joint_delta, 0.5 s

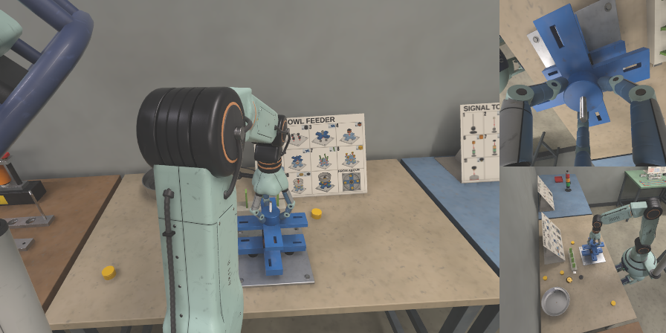R joints 19 -1 112 3 59 30, 359 -121 170, -1 -1 -100, 64 -77 0, 45, tips 0 -30 146, 27 15 146, -26 16 146. Torso joints 160. Base. Camera -249 -73 718, 84 0 -54, -3 -100 -5

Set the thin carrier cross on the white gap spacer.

R501499508504488498485t500518493i478487490m521487490 B500500500
